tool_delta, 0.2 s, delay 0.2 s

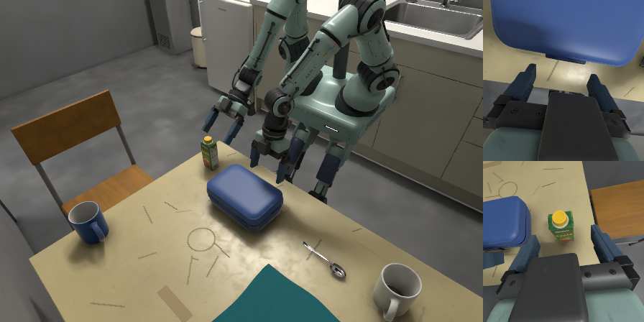R -104 625 853, -52 64 -56, -73 0 68, 94. L 55 665 713, -14 98 -14, -71 0 70, 94. Camera 739, -2 66 75, 100 3 0

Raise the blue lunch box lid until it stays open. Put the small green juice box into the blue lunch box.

R492499526498500502484 L506500507500500500490
